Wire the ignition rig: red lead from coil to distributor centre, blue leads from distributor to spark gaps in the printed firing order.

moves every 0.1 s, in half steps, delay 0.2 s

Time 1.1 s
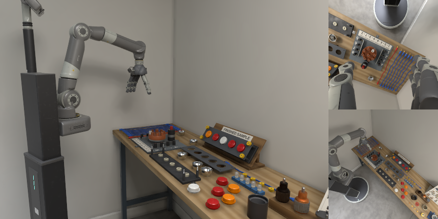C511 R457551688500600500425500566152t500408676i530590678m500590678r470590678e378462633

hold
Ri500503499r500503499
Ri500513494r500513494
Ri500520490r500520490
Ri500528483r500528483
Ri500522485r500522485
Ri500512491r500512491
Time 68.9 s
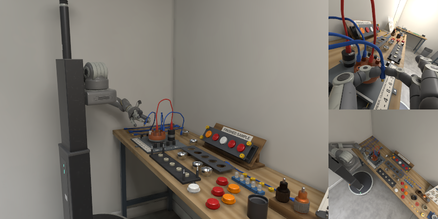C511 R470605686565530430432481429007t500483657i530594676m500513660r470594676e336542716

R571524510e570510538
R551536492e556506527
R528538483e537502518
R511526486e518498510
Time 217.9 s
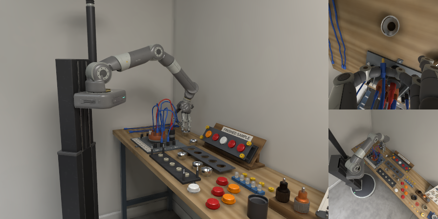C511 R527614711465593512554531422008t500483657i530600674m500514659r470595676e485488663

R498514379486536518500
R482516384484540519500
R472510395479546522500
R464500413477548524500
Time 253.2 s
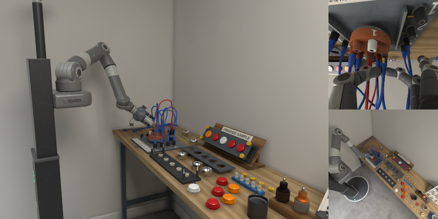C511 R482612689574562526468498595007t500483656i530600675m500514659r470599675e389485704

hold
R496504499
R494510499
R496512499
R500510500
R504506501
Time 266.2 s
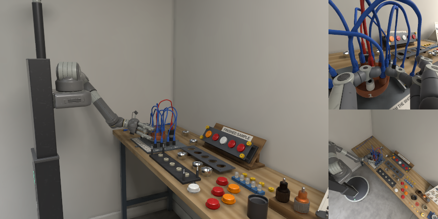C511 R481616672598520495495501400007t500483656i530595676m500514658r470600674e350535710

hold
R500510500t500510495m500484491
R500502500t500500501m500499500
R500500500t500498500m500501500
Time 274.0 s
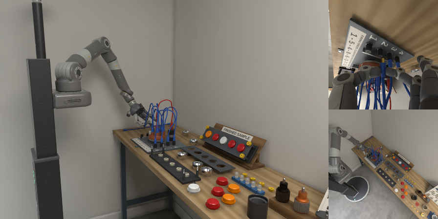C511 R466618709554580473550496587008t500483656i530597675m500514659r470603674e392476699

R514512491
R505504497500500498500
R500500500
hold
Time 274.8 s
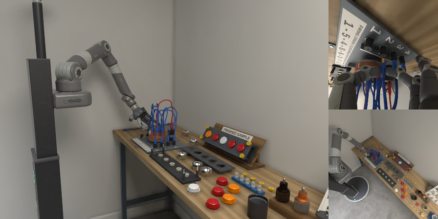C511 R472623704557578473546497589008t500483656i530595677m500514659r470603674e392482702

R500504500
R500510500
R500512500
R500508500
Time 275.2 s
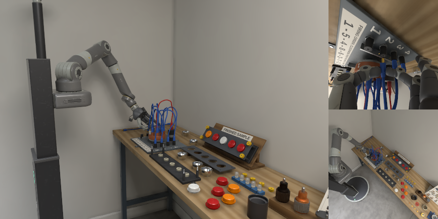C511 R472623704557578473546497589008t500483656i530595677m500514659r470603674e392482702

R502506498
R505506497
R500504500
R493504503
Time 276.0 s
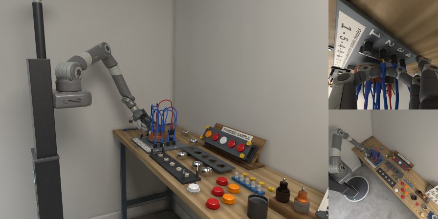C511 R472626704557578473547497588008t500483656i530595677m500515659r470603674e392485703

R491514502
R491512502
R491512502
R491514502
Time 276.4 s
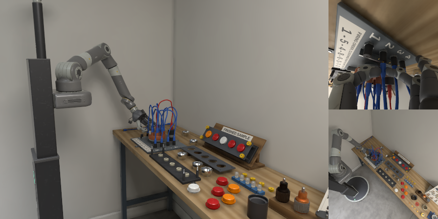C511 R471627705557577473547497588008t500483656i530595677m500515659r470603674e391486704

R494514501
R496514501
R496516501
R496518501
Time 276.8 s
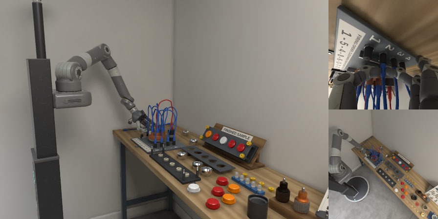C511 R470629705557578473547497588008t500483656i530595677m500515659r470603674e391487704

R496520501m500470480
R496518501
hold
hold
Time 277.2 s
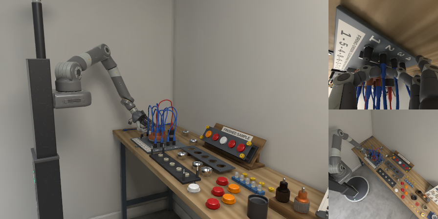C511 R471629705557578473547497588008t500483656i530595677m500515659r470603674e391487704

R498508500t500509495m500483491r500503498
R500500500t500499500m500499500r500501500
R500500500t500498500m500501500
R498498502t500497500m500502500
R493492505r500501500
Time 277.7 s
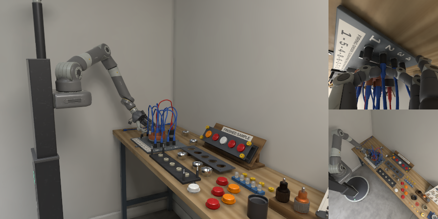C511 R471629705557578473546497589009t500482656i530595677m500515660r470602674e391487704

R486486507i500502499m500502500
R478480510i500504498r500502499
R471474515500502502500t500498501i500516491m500504500r500509494
R461470521504508513500i500521487r500512492
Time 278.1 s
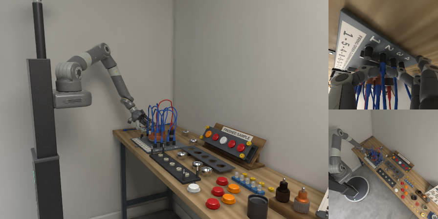C511 R470628705556578473546497589014t500480656i530595677m500517660r470604673e390485704

R456466526511516525500t500498501i500521486r500516488
R453464533516528530500i500514489
R447468542520538533500t500499501i500509493r500509492
R445480550521544529500i500505496r500505495
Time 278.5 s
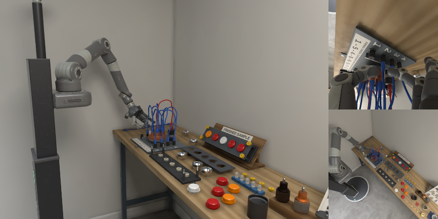C511 R460621710548584473552498586019t500478657i530615665m500520660r470614666e394475698

R449492549522548525500r500505496
R456500546521552518500
R465504542520554514500r500505496
R470506539518556510500i500501499r500504496
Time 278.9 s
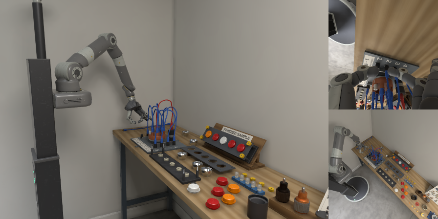C511 R449616719524594475573499568020t500477658i530624658m500521660r470619662e406469689

R474508538519556508500r500502498
R475510536517556505500e518506493
R475510536515556505500e510508500
R474510538512556502500e494508509
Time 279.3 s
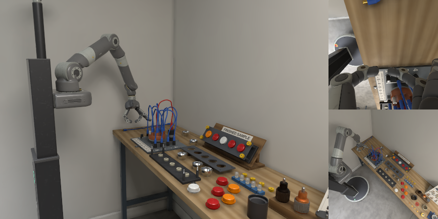C511 R440618730505599484596499527020t500477658i530625657m500521660r470624657e409470688

R472512539510556500500
R472512539509556498500
R474512538507556497500
R476516540507556497500
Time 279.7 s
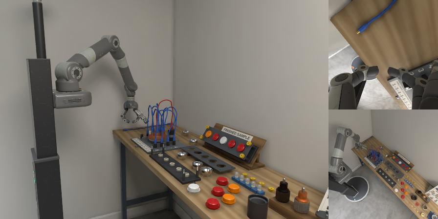C511 R434620738499600493599500483020t500477658i530625657m500521660r470624657e409472690

R477518542507558497500
R477522544505556497500
R474528548505552497500
R473536552505542497500
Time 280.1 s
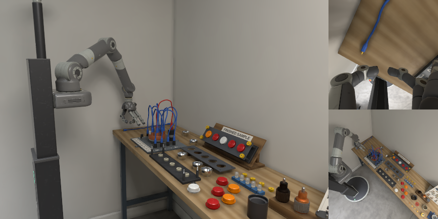C511 R429623747499600498582500442020t500477658i530625657m500521660r470624657e402476695

R478544551502528498500
R484542540500514500500
R491534527500506500500
R495518513502502498500
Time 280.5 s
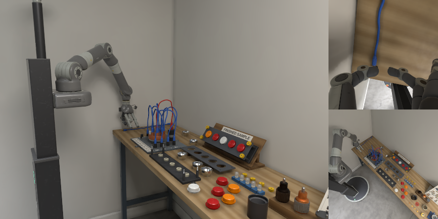C511 R423631759500600500559500419020t500477658i530625657m500521660r470625657e394486703

hold
hold
hold
hold
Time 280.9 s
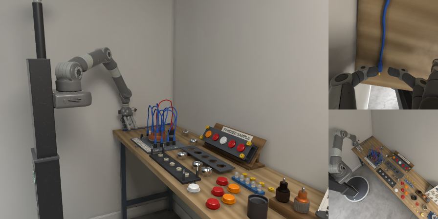C511 R422636762500600500556500417020t500477658i530625657m500521660r470625657e393492705

R497520504
R495538507
R495536505500500502500
R500520502
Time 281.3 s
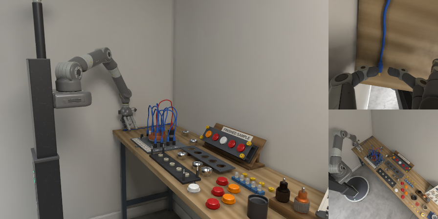C511 R422636763500600500556500417020t500477658i530625657m500521660r470625657e393493705

R503508496
R501502494
R504500493
R506500491
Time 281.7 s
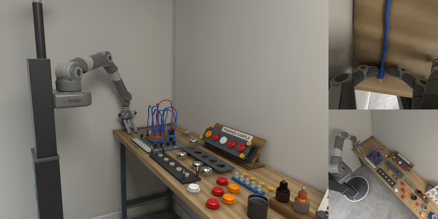C511 R421643763499600500556500417020t500477658i530625657m500521660r470625657e393498706

R506498491
R505498493
R505504497
R502510498t500504500m500496500
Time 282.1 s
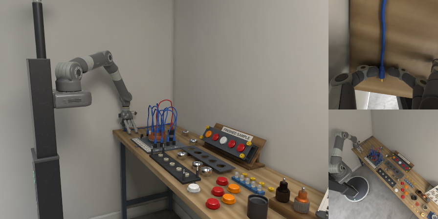C511 R422643761499600500556500417020t500477658i530625657m500521660r470625657e394497706

R498508498t500505500m500495500
hold
R498508498m500496501
Rt500498501m500499501
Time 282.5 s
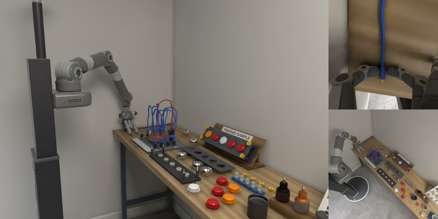C511 R423643761499600500556501417016t500479657i530625657m500518659r470625657e395497706

Rt500505497i500496503m500490495r500497503
Rt500512493i500493506m500479488r500493506
R499504496t500518489i500493506m500472481r500493506
R502490488i500492506m500475483r500492506
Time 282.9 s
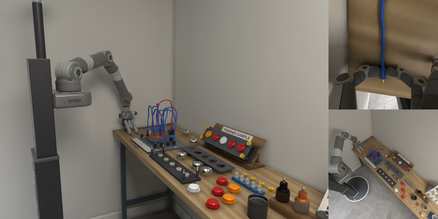C511 R423644761500600500556501417012t500481657i530624657m500515659r470624657e395497706

R505470483t500519490i500492506m500473483r500492506
R511448476t500518490i500492506r500492506
R517428467500500498500i500492505r500492505e509428473
R522416453504498493500i500492505m500472482r500492505
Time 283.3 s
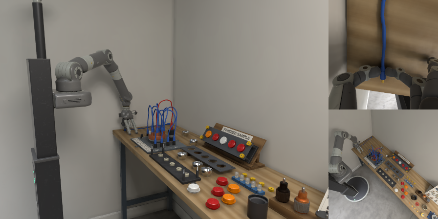C511 R423642760500600500557500418008t500482656i530617663m500513658r470617663e395494705

R526410440507498483500i500492505r500492505
R528416430512500470500i500492505r500492505
R529428426516502458500i500492505r500492505
R529442428519502457500i500493504r500493503
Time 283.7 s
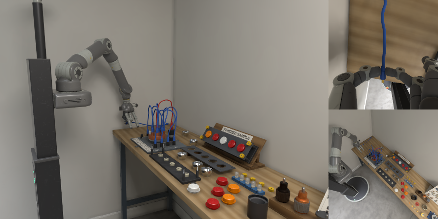C511 R428626751504600503557500418007t500483656i530607670m500514658r470608670e394474697

R528450430523502458500
R533456429525504458500
R536458423525508456500r500497501e392512511
R538460420527510454500e400534521
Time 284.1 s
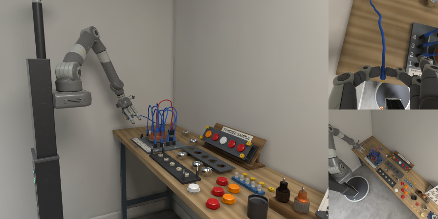C511 R435609733536592519555495417007t500483656i530598675m500514658r470597675e373459692

R542464414528516453500e404564534
R542470413530522451500e407596547
R543480415530524451500e410626553
R540490422527526454500
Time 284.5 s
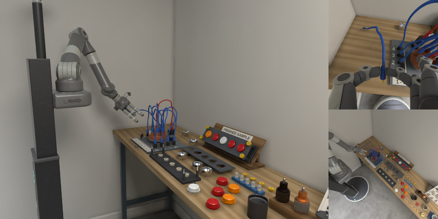C511 R444600716564570531547496412007t500483656i530597676m500514658r470595676e354464696

R542496423525530458500
R545502419522532460500
R551514420517532465500
R563534427509530477500
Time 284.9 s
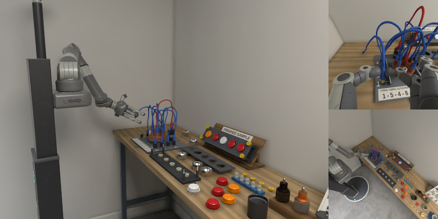C511 R454596697588540527528503404007t500483656i530597676m500514658r470595676e338491705

R574550443504524491500
R577556471503516496500
R567550491
R549538502
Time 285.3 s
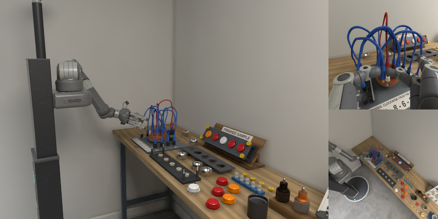C511 R467602681597522510509507401007t500483656i530597676m500514658r470595676e341516710

R532526502
R516512501
Rt500519489i500499500m500471481
hold
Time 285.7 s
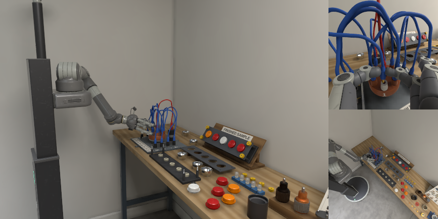C511 R478610680598521507506508400007t500483656i530597676m500514658r470595676e352527712

hold
Ri500498500
hold
hold
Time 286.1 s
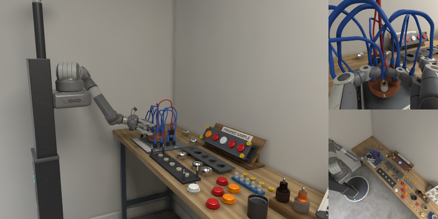C511 R479611680598521507506508400007t500483656i530596676m500514659r470595676e352527712

hold
hold
hold
R500504498
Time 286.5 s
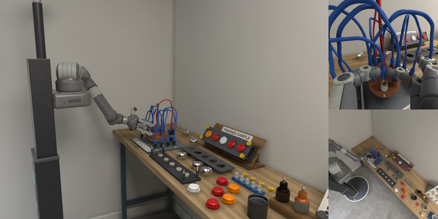C511 R479611680597521507506508400007t500483656i530594676m500514659r470595676e352526712

R499508496
R499510496
R500508498
R504506499
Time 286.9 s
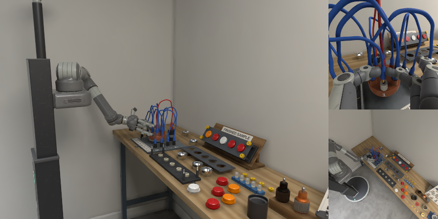C511 R479612680597521507506508400007t500483656i530594676m500514659r470595676e352527712

R508504500
R512506500
R512506500500500500500
R506506501
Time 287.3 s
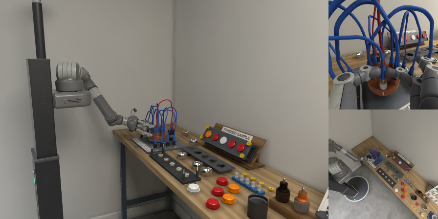C511 R479613680598521507505508400007t500483657i530594676m500514659r470595676e352528712

R500508500
R494508501
R492510500
R492512500
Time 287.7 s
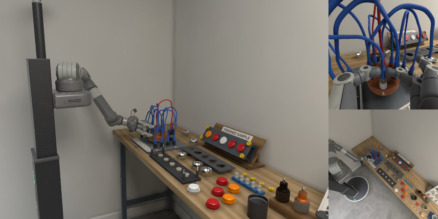C511 R479613680598521507505507400007t500483657i530594676m500514659r470595676e352528712

R492512500
R492512500
R494514501
R494514501
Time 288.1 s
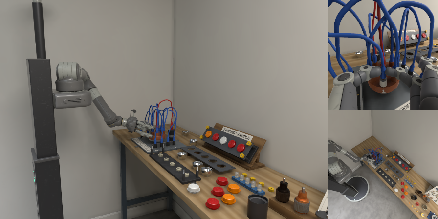C511 R478614680598521507505508400007t500483657i530594676m500514659r470595676e351530711

R494514501
R496514501
R496516501
R498518502
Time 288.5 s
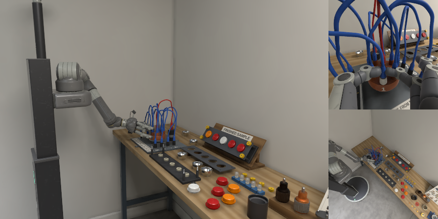C511 R477616680598520507505508400007t500484657i530594676m500514659r470595676e351531711

R498522502
hold
hold
R500510500t500514492m500476486
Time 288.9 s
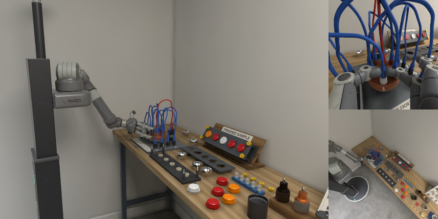C511 R477616680598520507505508400007t500484657i530594676m500514659r470595676e351532711

R500502500t500505498m500491496
R500500500t500499500m500500501
R498498500t500498500m500501500
R492496498t500497499m500502499
